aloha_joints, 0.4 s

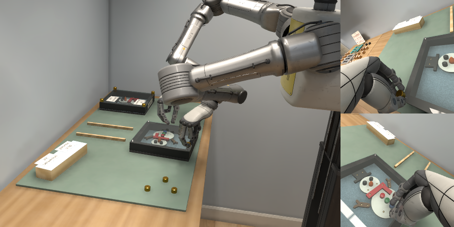R joints 90 60 -123 109 -135 22 -89, 526 -215 82, -20 17 -97, 96 24 -16, 5, tips 17 40 134, 26 61 136, 7 61 135, -11 44 71. L joints 71 15 -101 122 52 -114 169, 427 -19 83, 0 1 -100, -73 -69 0, 9, tips 16 -37 134, 26 -63 135, 6 -61 135, -11 -46 60. Torso joints 802. Base. Camera 353 1172 635, 12 -93 -35, -99 -15 6
[1.242, 0.266, -1.765, 2.131, 0.904, -1.996, 2.956, 0.09, 0.016, -0.037, 0.134, 0.026, -0.063, 0.135, 0.006, -0.061, 0.135, -0.011, -0.046, 0.060, 1.572, 1.051, -2.147, 1.896, -2.360, 0.377, -1.555, 0.05, 0.017, 0.040, 0.134, 0.026, 0.061, 0.136, 0.007, 0.061, 0.135, -0.011, 0.044, 0.071, 0.802, 0.000, 0.000, 0.000]

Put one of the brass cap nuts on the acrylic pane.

[1.233, 0.266, -1.778, 2.119, 0.888, -1.985, 2.951, 0.00, 0.017, -0.055, 0.128, 0.023, -0.053, 0.131, 0.006, -0.051, 0.130, -0.011, -0.046, 0.060, 1.532, 1.042, -2.124, 1.879, -2.387, 0.383, -1.548, 0.05, 0.016, 0.040, 0.134, 0.026, 0.061, 0.135, 0.007, 0.060, 0.135, -0.011, 0.043, 0.071, 0.803, 0.000, 0.000, 0.000]
